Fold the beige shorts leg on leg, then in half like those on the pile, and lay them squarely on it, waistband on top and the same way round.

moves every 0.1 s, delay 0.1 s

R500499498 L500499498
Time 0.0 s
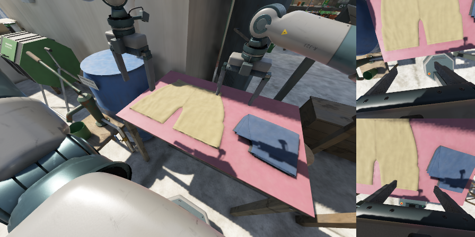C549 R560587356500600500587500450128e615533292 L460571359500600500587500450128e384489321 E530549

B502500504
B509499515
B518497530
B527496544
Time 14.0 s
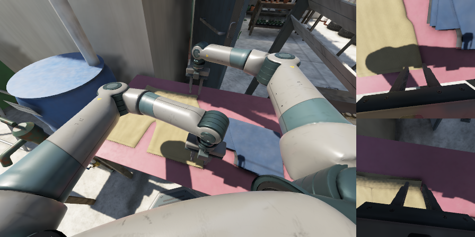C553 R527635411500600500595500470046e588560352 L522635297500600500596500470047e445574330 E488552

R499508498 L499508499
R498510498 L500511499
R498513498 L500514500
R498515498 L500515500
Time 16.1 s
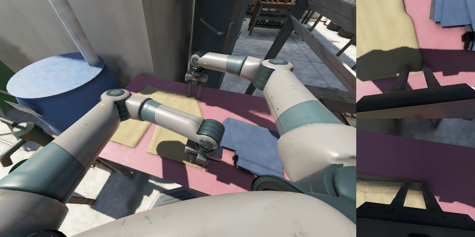C552 R526645411500600500595500470046e587565353 L522645297499600500596501470043e445580328 E488552

R495501500500500499497 L494501501
R496501500 L495501500500500500497
R497501500500500499497 L497501500500500500500
L499501499500500500497
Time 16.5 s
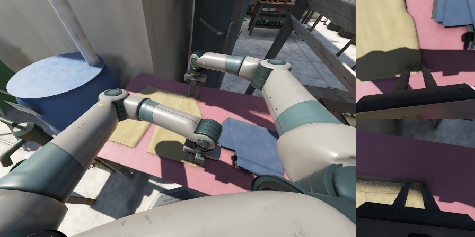C552 R525645412500600500595500470040e585565353 L521645298500600500596500470037e443580329 E488552

R499501499500500500497 L499501499
L499501499500500500497
R500501499500500500497
R498501499 L498501500500500500497
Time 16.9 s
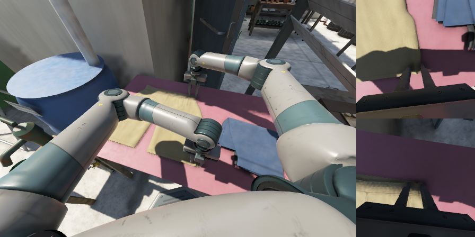C552 R525645412500600500595500470034e585565353 L521645298500600500595500470032e443580329 E488552

R497501499500500499497 L496501500
R495501500 L495501500500500499497
R495501500500500500497 L495501500
L496501500500500500497
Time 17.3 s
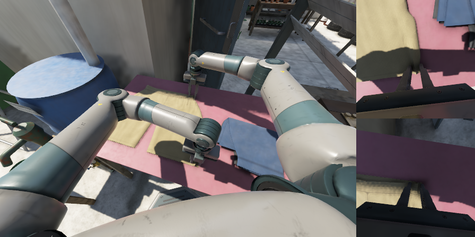C552 R524645412500600500595500470029e584565353 L520645298500600500595500470026e442580329 E488552

R498501499500500500497
L498501499500500500497
R499501499500500500497
L499501499500500500497
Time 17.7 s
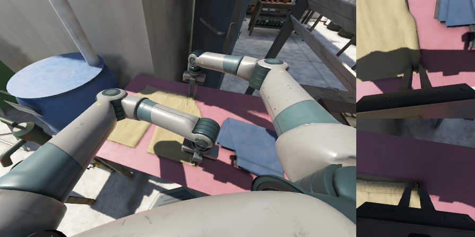C552 R523645412500600500595500470024e583565353 L519645298500600500595500470020e441580329 E488552

R499501499500500500497
hold
R500501499500500499497
R500501499500500499491 L499501499500500499491
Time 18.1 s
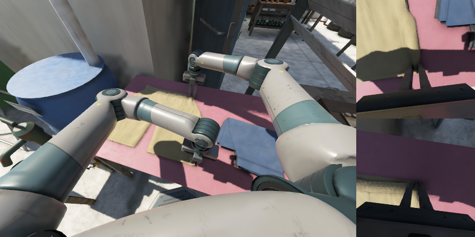C552 R523645412499600500595500470019e584565353 L519645298499600500596501470018e441580329 E488552

R499501499500500499492 L498501499500500499491
R498501500501500500494 L498501499
R497501500501500500494 L497501500
R497501500 L496501500
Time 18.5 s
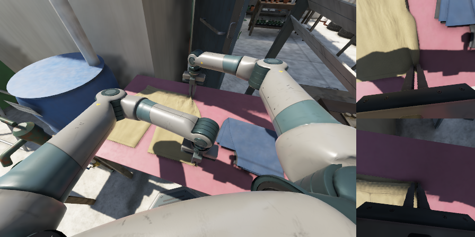C552 R523645412500600500595500470009e583565354 L519645299500600500596500470009e440580329 E488552

R496501500 L495501500
R496501501 L495501500
hold
R498501500500500500500 L497501499
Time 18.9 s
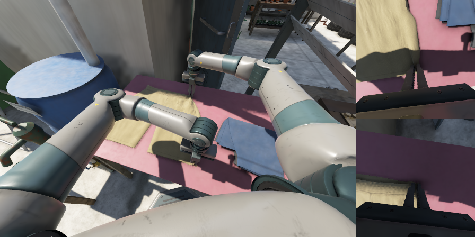C552 R522645413500600500595500470008e582565354 L518645299500600500596500470009e439580329 E488552

hold
hold
R498498500 L496495499
R496495500 L494489500
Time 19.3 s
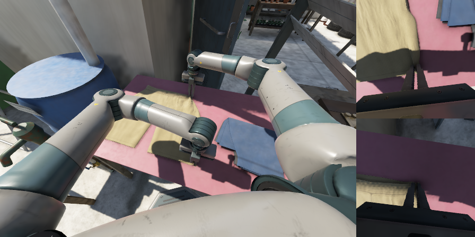C552 R522645413500600500595500470008e582565354 L518645299500600500596500470009e439580329 E488552

R494489501 L491480502
R492484501 L489473502500500500495
R491480501 L485467503
R489479501 L482464504
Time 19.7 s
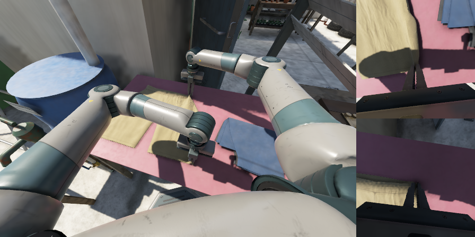C553 R520642413500600500595500470008e581564354 L515640299500600500596500470005e436576329 E488552

R488478502 L480463505
R487479502 L479463505
R487479503 L478464506
R487480503 L477465506
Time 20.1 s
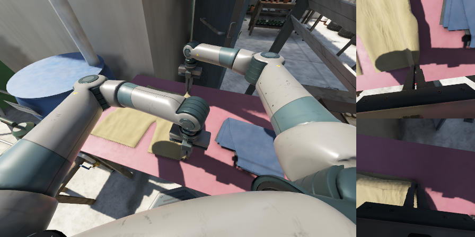C553 R516636414500600500595500470008e578560355 L509627301500600500596500470005e430568330 E488552

R486480503 L475465507
R486481503 L473465507
R485481503 L471465507
R485481503e486495501 L470466508e464456493
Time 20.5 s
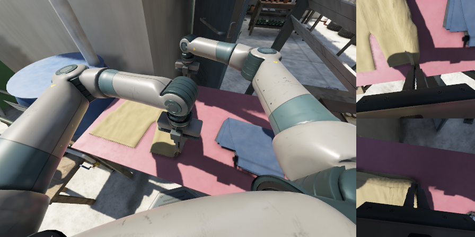C553 R512628416500600500595500470008e573557356 L500614304501600500595500470005e422559330 E488552

R484482503e479491503 L469467508
R484483503 L468468509
R483484504 L468471509
R483485504 L467473510
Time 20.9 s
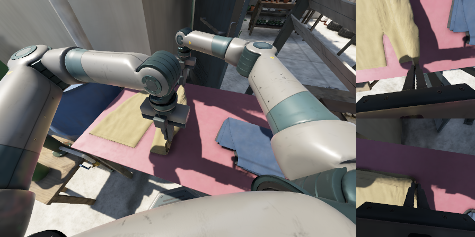C553 R506622417500600500595500470008e568553357 L489602308500600500596500470005e409545327 E488552

R483487504 L466476510
R483488503 L465477510
R482488503 L465479510e463487481
R482489504 L464480510e462479477
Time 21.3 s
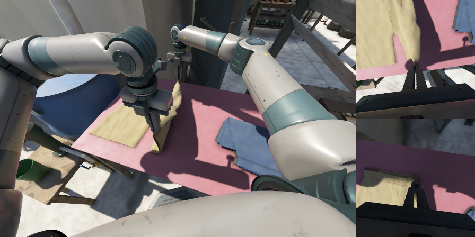C553 R500618419500600500595500470008e561551357 L478594312501600500595499470005e397540322 E488552

R482489504 L463481510e461480475
R482491504 L462483511e462486474
R483491504 L464485510
R484493503 L467487510
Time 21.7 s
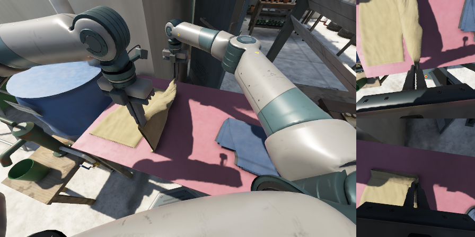C553 R495615420500600500595500470008e553549357 L467589315500600500595500470005e383534314 E488552

R487494503 L473490508500500501500
R491496502 L480493505
R495497501 L489496502
hold
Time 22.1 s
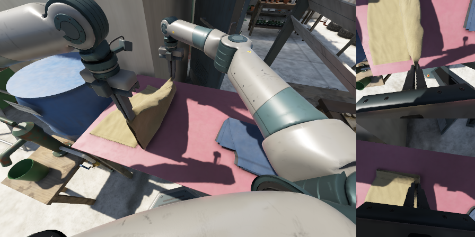C553 R490613422500600500595500470008e546548356 L456585318500600500596500470005e375534307 E488552

hold
hold
hold
hold
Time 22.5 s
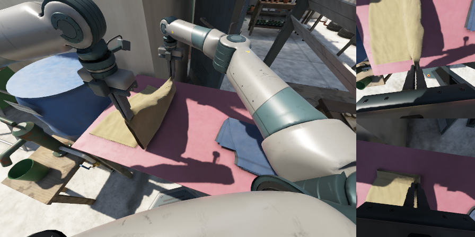C553 R489613422500600500595500470008e544548356 L455585319500600500596500470005e374534306 E488552

R501499498 L501499499
L502499500
hold
hold
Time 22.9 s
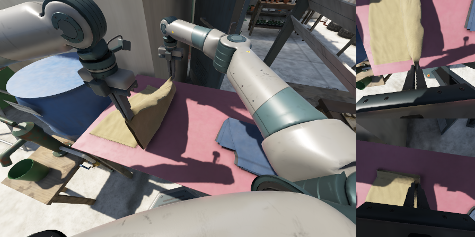C553 R489613422500600500595500470008e545548356 L455585319500600500595500470005e374534307 E488552

hold
hold
hold
hold
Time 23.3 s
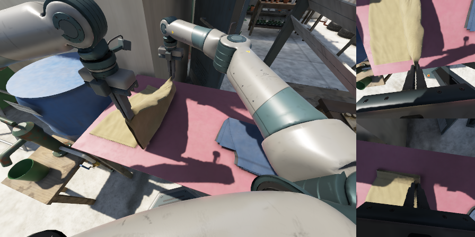C553 R489613422500600500595500470008e545548356 L456585319500600500595500470005e374534307 E488552

hold
hold
hold
hold
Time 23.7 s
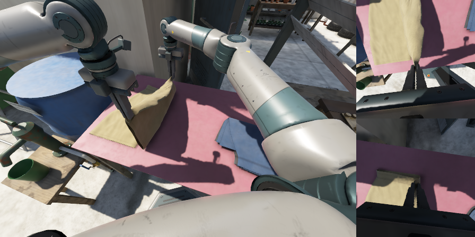C553 R489613422500600500595500470008e545548356 L456585319500600500595500470005e374534307 E488552

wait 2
L501499498
R502499498 L502499498 B500501500
R503499498 L503499498 B501502500
R505499497 L504499498 B502503501
R506499497 L505499498 B502503501
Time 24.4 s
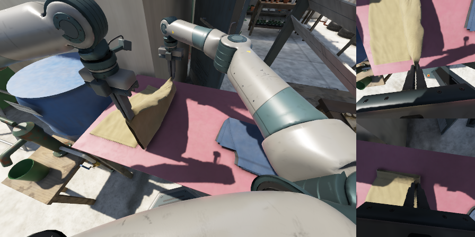C553 R490613422500600500595500470008e545548357 L456585319500600500595500470005e374534307 E488552

R507499497 L506499497 B503504501
R508498496 L507499496 B503504501
R509498496 L508499496 B504505501
R511499496 L509499496 B504506501
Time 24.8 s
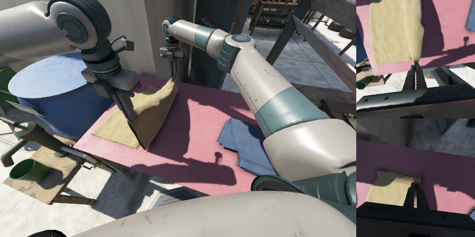C553 R492613421500600500595500470008e548548357 L458585318500600500596500470005e376533308 E488552

R512499495 L511499496500501500500 B505507501
R512499495 L511499495 B505508501
R514499494500501500500 L513499495 B505508501
R515499494 L514499494 B505509501
